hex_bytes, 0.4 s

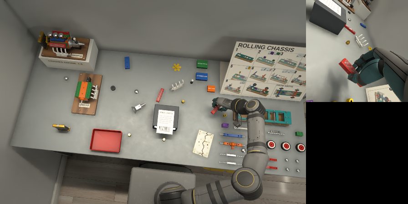R 316 1081 327, -7 100 1, -76 -6 65, 12, tips 13 27 104, 18 52 105, 3 51 105. Base. Camera 1153, 0 95 31, 100 0 0

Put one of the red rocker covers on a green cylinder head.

A25B827A05EA9336ECFFA800800800800800800800800800800800800
